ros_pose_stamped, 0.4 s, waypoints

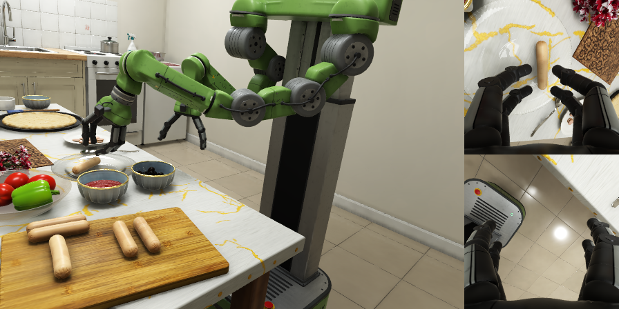R 317 -219 810, 12 -1 -99, 63 -77 9, 126, tips 18 -74 147, 18 74 147, -18 74 147, -18 -74 147. L 629 -199 840, 30 -32 -90, 42 -80 42, 28, tips 18 22 147, 18 -22 147, -18 -22 147, -18 22 147. Camera 1030 689 1151, -69 -65 -31, -71 70 11
right_pose: {position: {x: 0.3168, y: -0.2192, z: 0.8103}, orientation: {x: 0.940, y: 0.336, z: 0.057, w: 0.026}}
right_gripper: {position: 0.1261}
right_thumb: {thumb_x: 0.0184, thumb_y: -0.0738, thumb_z: 0.1467}
right_index: {index_x: 0.0184, index_y: 0.0736, index_z: 0.1467}
right_middle: {middle_x: -0.0184, middle_y: 0.0736, middle_z: 0.1467}
right_ring: {ring_x: -0.0184, ring_y: -0.0736, ring_z: 0.1467}
left_pose: {position: {x: 0.6291, y: -0.1995, z: 0.8397}, orientation: {x: 0.943, y: 0.247, z: 0.107, w: 0.196}}
left_gripper: {position: 0.0280}
left_thumb: {thumb_x: 0.0184, thumb_y: 0.0220, thumb_z: 0.1465}
left_index: {index_x: 0.0184, index_y: -0.0220, index_z: 0.1469}
left_middle: {middle_x: -0.0184, middle_y: -0.0222, middle_z: 0.1467}
left_ring: {ring_x: -0.0184, ring_y: 0.0222, ring_z: 0.1467}

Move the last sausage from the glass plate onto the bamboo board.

right_pose: {position: {x: 0.3169, y: -0.2192, z: 0.8104}, orientation: {x: 0.940, y: 0.336, z: 0.057, w: 0.026}}
left_pose: {position: {x: 0.6476, y: -0.2179, z: 0.7865}, orientation: {x: 0.941, y: 0.252, z: 0.107, w: 0.199}}
left_thumb: {thumb_x: 0.0184, thumb_y: 0.0219, thumb_z: 0.1466}
left_index: {index_x: 0.0184, index_y: -0.0217, index_z: 0.1467}
left_middle: {middle_x: -0.0184, middle_y: -0.0221, middle_z: 0.1467}
left_ring: {ring_x: -0.0184, ring_y: 0.0221, ring_z: 0.1465}
